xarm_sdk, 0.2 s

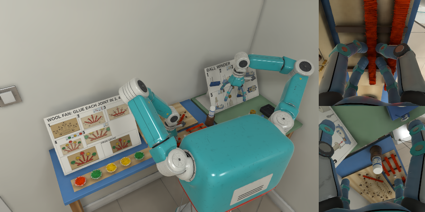R 378 -273 1019, -1 0 -100, -37 93 0, 126, tips 0 -73 123, 72 0 123, 0 72 123, -72 0 123. L 342 135 819, 0 1 -100, -63 -78 0, 20, tips 0 17 123, 18 0 123, 0 -17 123, -18 0 123. Base. Camera -418 555 1834, 69 -32 -65, -41 -91 2
right.set_servo_cartesian([377.8, -273.3, 1018.9, 179.9, -0.5, -158.4])
right.set_gripper_position(850)
right.move_thumb(0.0, -72.5, 123.2)
right.move_index(72.4, 0.0, 123.3)
right.move_middle(0.0, 72.4, 123.3)
right.move_ring(-72.4, 0.0, 123.3)
left.set_servo_cartesian([342.2, 134.9, 819.3, -179.8, 0.5, -38.7])
left.set_gripper_position(137)
left.move_thumb(0.0, 16.9, 123.4)
left.move_index(17.8, 0.0, 123.2)
left.move_middle(0.0, -16.7, 123.3)
left.move_ring(-17.6, 0.0, 123.2)
base.move(0.0, 0.0, 0.0)

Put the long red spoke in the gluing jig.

right.set_servo_cartesian([377.6, -273.3, 1018.9, 179.9, -0.4, -158.4])
left.set_servo_cartesian([342.1, 135.5, 821.0, -179.8, 0.5, -38.7])
left.set_gripper_position(35)
left.move_thumb(0.0, 14.2, 122.2)
left.move_index(14.2, 0.0, 121.8)
left.move_middle(0.0, -12.5, 121.3)
left.move_ring(-15.4, 0.0, 122.7)
base.move(-0.1, 0.0, 0.0)
